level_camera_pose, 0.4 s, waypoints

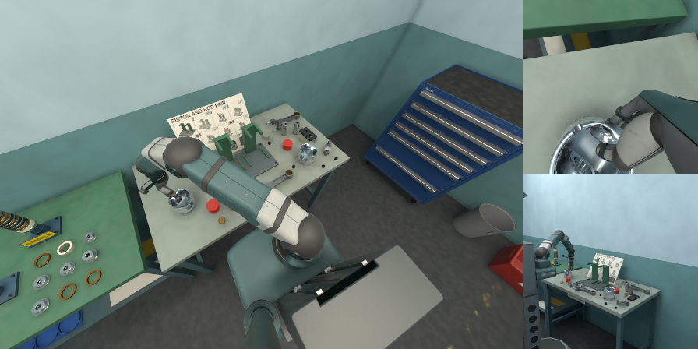R -410 767 366, 54 79 -28, -70 61 37, 3, tips 15 35 123, 22 56 124, 4 50 123. Base. Head -26 57. Camera 839, 0 84 55, 100 0 0
R397692341554579472430561537003t500500500i500500500m500500500 B500500500 E500500

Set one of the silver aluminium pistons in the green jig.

R398691341553580472429560537000t504527488i498484493m501494497
